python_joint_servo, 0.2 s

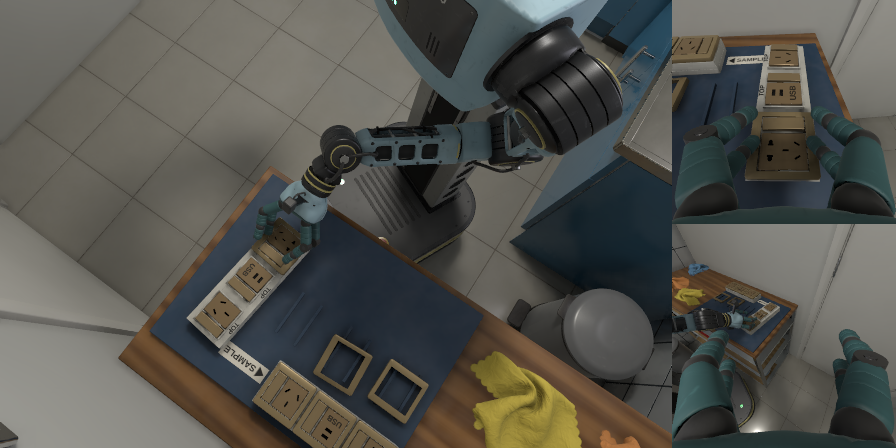R joints -11 42 53 133 -71 93 -121, 356 -300 409, 52 70 -48, 82 -57 6, 112, tips 19 -66 131, 19 66 131, -19 66 131, -19 -66 131. L joints -22 -7 -30 111 -58 -58 145, 432 106 76, 77 26 -59, 32 -95 0, 55, tips 19 36 131, 19 -35 131, -19 -36 130, -19 34 130. Torso joints 737. Base. Camera 463 343 987, -15 -23 -96, -86 51 2
right.servo_j([-0.186, 0.740, 0.929, 2.328, -1.245, 1.629, -2.111])
right.gripper.move(0.112)
right.move_thumb(0.019, -0.066, 0.131)
right.move_index(0.019, 0.066, 0.131)
right.move_middle(-0.019, 0.066, 0.131)
right.move_ring(-0.019, -0.066, 0.131)
left.servo_j([-0.379, -0.124, -0.532, 1.939, -1.013, -1.016, 2.524])
left.gripper.move(0.055)
left.move_thumb(0.019, 0.036, 0.131)
left.move_index(0.019, -0.035, 0.131)
left.move_middle(-0.019, -0.036, 0.130)
left.move_ring(-0.019, 0.034, 0.130)
torso.move(0.737)
base.move(0.000, 0.000, 0.000)

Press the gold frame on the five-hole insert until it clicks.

right.servo_j([-0.183, 0.746, 0.931, 2.328, -1.241, 1.629, -2.105])
left.servo_j([-0.379, -0.079, -0.504, 2.047, -0.837, -1.077, 2.362])
left.gripper.move(0.090)
left.move_thumb(0.019, 0.056, 0.131)
left.move_index(0.019, -0.055, 0.131)
left.move_middle(-0.019, -0.060, 0.131)
left.move_ring(-0.019, 0.062, 0.130)
torso.move(0.736)
